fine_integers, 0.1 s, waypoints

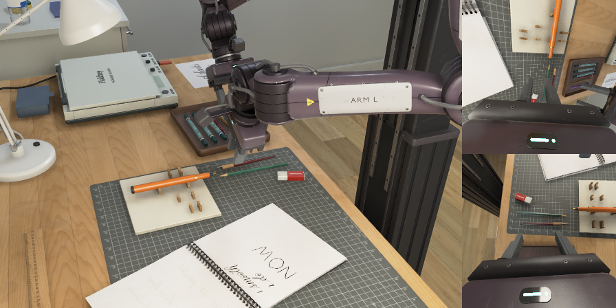R 184 -240 864, -7 52 -85, 99 14 0, 66. L 265 -50 882, 1 -41 -91, 2 -91 41, 24. Base. Camera 562 778 1432, -28 -80 -53, -95 33 0
18423,-24026,86418,-17534,-20228,-5059,6628,26478,-4989,88181,27161,229,34,2422,0,0,0

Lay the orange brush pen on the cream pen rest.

done
